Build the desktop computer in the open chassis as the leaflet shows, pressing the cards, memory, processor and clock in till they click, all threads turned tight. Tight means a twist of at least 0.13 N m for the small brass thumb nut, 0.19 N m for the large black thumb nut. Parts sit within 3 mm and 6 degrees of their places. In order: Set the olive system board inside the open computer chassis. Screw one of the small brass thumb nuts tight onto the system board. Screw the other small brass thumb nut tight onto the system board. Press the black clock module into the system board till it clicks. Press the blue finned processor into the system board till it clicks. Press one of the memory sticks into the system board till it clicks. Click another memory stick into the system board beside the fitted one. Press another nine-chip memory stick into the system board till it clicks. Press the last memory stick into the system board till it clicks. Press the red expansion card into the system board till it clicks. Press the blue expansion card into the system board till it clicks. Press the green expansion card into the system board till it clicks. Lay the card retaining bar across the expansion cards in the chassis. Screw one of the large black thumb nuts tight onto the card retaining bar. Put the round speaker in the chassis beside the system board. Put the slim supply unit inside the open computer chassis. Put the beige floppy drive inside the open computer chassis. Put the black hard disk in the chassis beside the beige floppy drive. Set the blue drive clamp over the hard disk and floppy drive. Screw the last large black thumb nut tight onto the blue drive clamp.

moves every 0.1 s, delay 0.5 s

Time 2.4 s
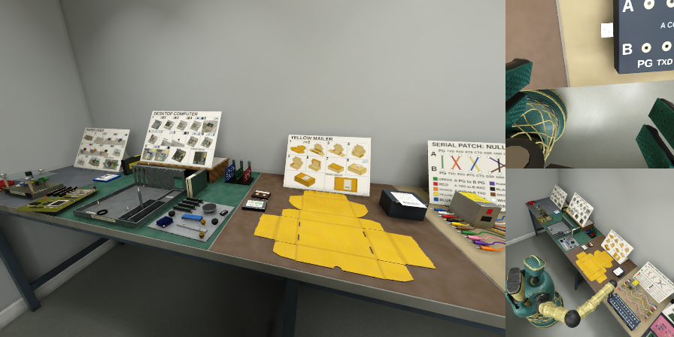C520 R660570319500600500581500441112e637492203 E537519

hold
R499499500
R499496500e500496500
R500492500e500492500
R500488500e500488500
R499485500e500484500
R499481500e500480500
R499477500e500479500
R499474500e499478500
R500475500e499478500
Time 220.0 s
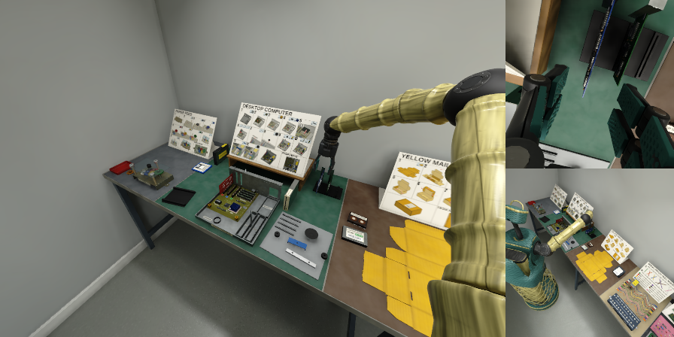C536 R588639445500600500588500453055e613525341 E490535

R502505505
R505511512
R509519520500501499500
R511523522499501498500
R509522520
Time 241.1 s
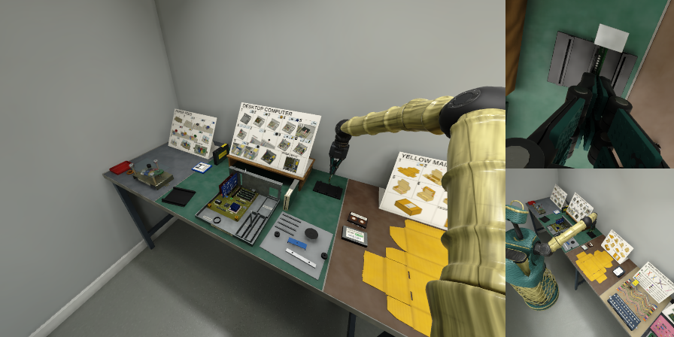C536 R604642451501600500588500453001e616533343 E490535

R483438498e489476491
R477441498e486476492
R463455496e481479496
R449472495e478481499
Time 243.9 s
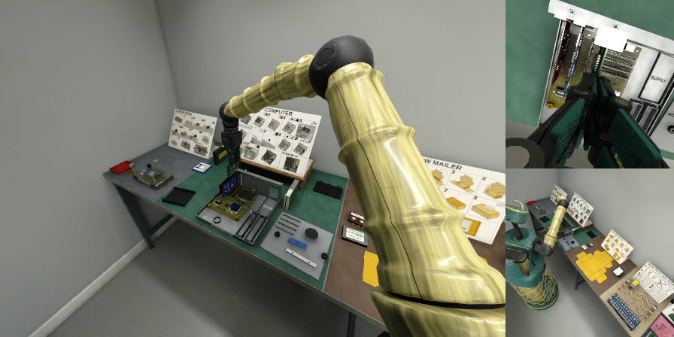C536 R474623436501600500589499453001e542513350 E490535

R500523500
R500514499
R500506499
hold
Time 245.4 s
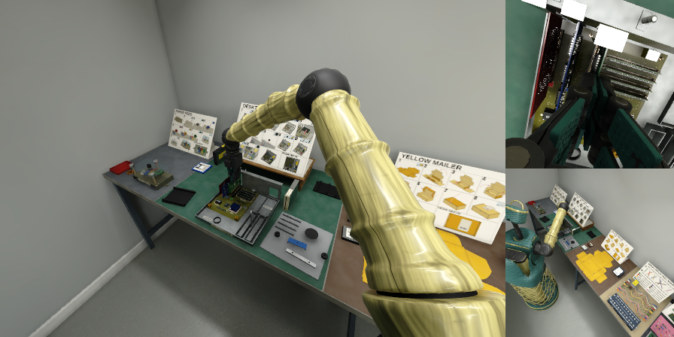C536 R474649436500600500589500453001e538527357 E490535

R502508505
R502508505500501500500
R501509503
R500509501
R500509500
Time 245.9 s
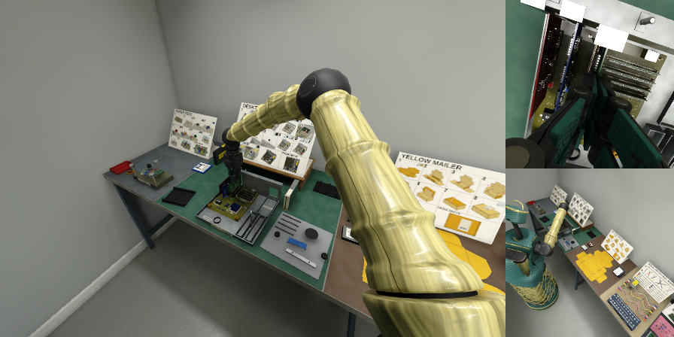C536 R474649436501600500589500453001e538527357 E490535

R500508500
R500507499
R500506499
hold
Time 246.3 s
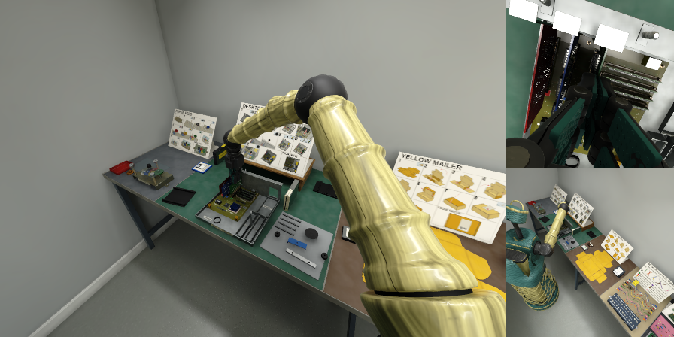C536 R475653438501600500588499453001e537531359 E490535

R500505500
hold
hold
R500508499
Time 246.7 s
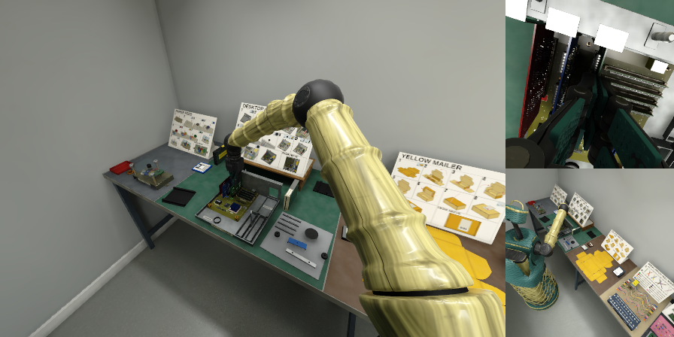C536 R475657438500600500588499453001e537533359 E490535

R500511499
R500515500
R500519500
R501523499
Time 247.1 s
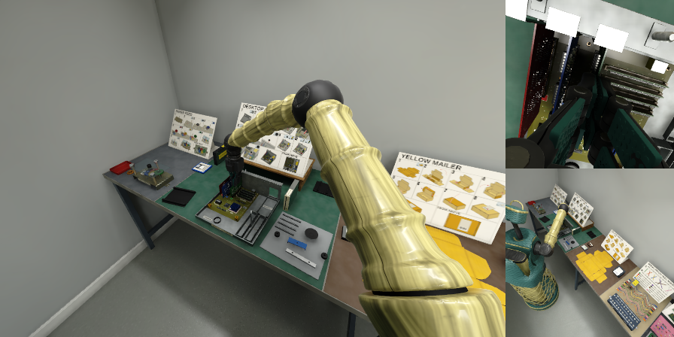C536 R475657439500600500588500453001e537533360 E490535

R501525499e502514505
R501525499e501513504
hold
R499525499
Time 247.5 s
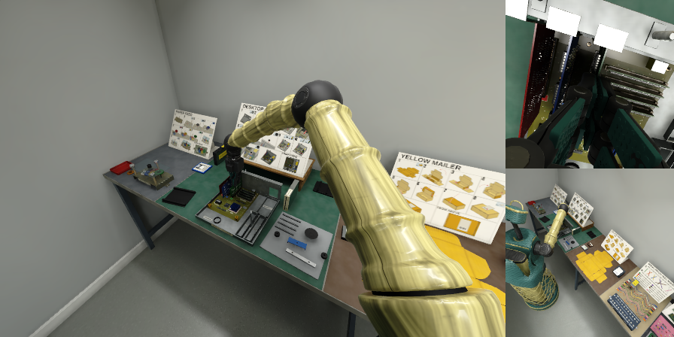C536 R475657439500600500588500453001e536534360 E490535

hold
hold
R499522499
R499517499
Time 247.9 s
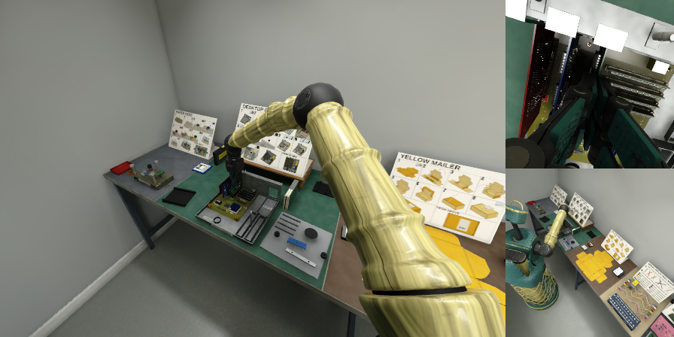C536 R474657440500600500588501453001e537535362 E490535

R499511499
R499504499
R499500499
R500497499
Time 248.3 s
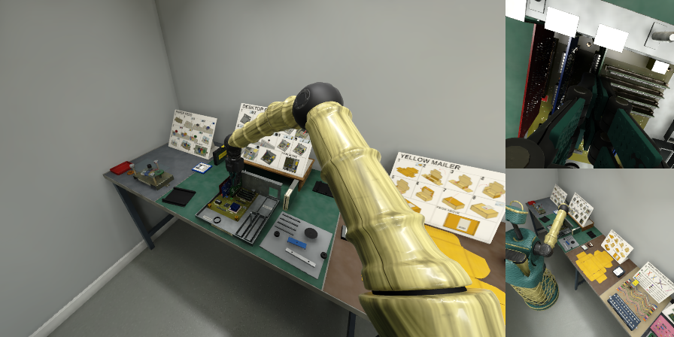C536 R474657440500600500588500453001e537535361 E490535

R500496499
hold
hold
R499496499500500500510
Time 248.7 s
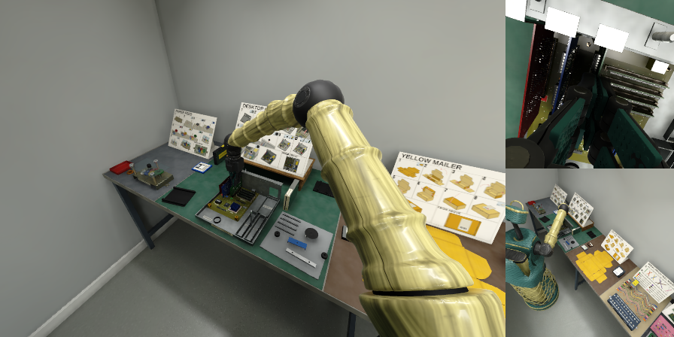C536 R475657439500600500588500453001e537533359 E490535

R499496499500500500507
hold
hold
R501499500
R500493500
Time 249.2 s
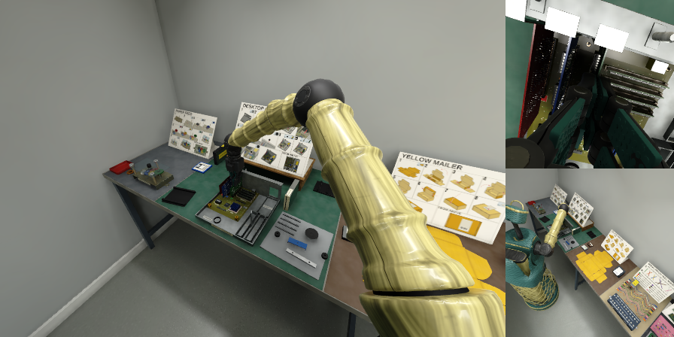C536 R475657438500600500588500453001e537533359 E490535

R500483500
R500474499
R500474499e507487495
R500481499e506492497
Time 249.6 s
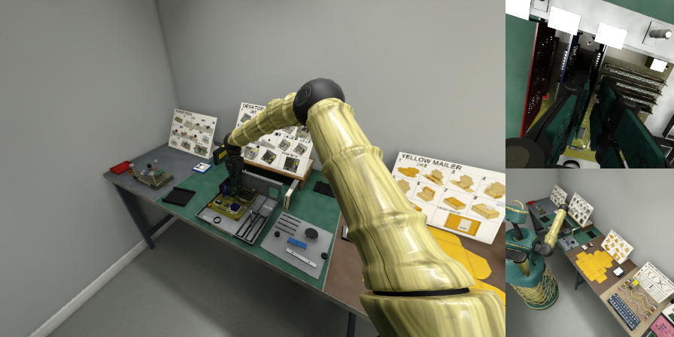C536 R475656438500600500588500453013e537532359 E490535

R500490500e502496498
Re500498499
hold
hold
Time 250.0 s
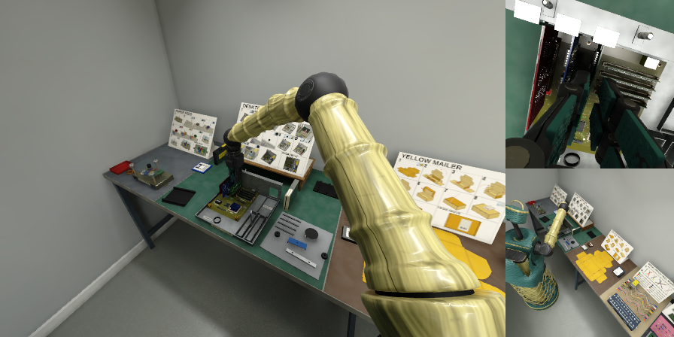C536 R475649438500600500588500453013e538528357 E490535

hold
hold
hold
hold
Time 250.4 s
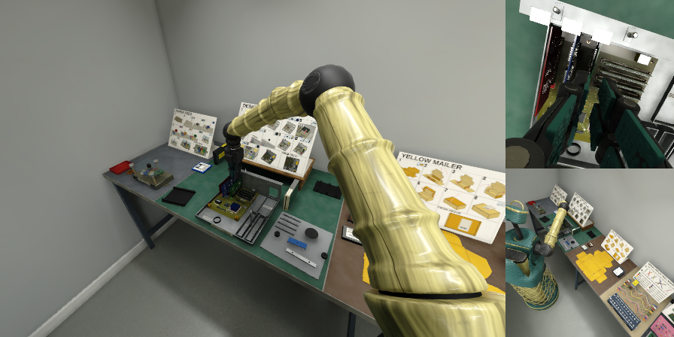C536 R475643438500600500588500453013e539525356 E490535

hold
R500496500
R500491499
R502483495500502501500
R506478489500506501540
R515482477500513500540
R522489465500520500539
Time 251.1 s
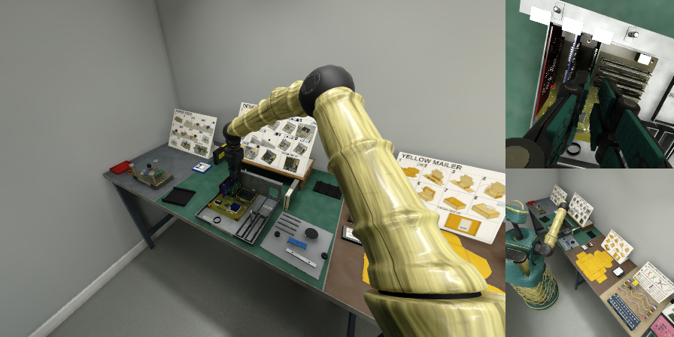C536 R475643438500600500588500453013e539525357 E490535

R527495456500525500500e514460476
R530497452500527500500e512460474
R529499453499526500500e507464474
R526499458499524499500e503469476
